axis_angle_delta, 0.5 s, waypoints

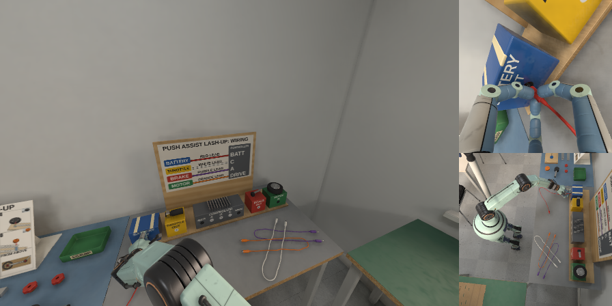R 680 391 47, 85 0 -53, -53 1 -84, 10, tips 0 -11 131, 11 5 133, -13 7 132. Base. Head -19 23. Camera 61 179 739, 87 -30 -39, -33 -94 0

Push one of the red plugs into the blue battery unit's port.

position: 0.0 0.0 0.1; rotation: 0.06 -1.00 0.00 2.4; gripper: 0.0; thumb: 0.0 0.3 -0.3; index: -1.0 -0.5 -0.7; middle: 1.0 -0.5 -0.7
base: 0.0 0.0 0.0
head: -0.1 -0.1
